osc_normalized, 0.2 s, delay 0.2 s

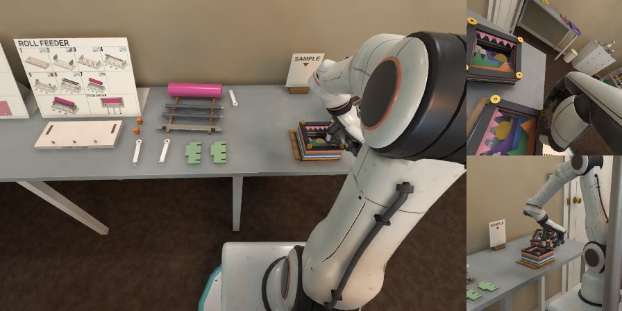R 487 -220 860, 0 2 -100, -27 -96 -1, 7, tips 24 46 154, 25 87 157, 9 62 105, -14 57 94, -30 55 84. Base. Head 0 54. Camera 14 156 1473, 58 0 -81, 0 -100 0

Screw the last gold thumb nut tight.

[0.006, -0.009, -0.004, -0.009, -0.007, 0.548, 0.97, -0.001, 0.018, -0.001, 0.000, -0.016, 0.001, -0.002, 0.001, 0.008, 0.000, 0.000, 0.000, -0.002, 0.001, 0.006, 0.000, 0.000, 0.000, 0.000, 0.000]
